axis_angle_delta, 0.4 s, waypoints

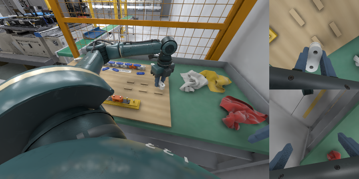R 394 -134 178, 0 0 -100, 0 100 0, 110. L 457 292 102, 1 1 -100, 97 -24 1, 27. Base. Head 50 44. Camera 82 63 457, 46 55 -70, 77 -64 0

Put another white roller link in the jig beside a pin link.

right position: 0.0 0.0 0.0
left position: -8.9 2.5 0.0; rotation: -0.01 0.02 1.00 28.1; gripper: 0.0
base: 0.0 0.0 0.0
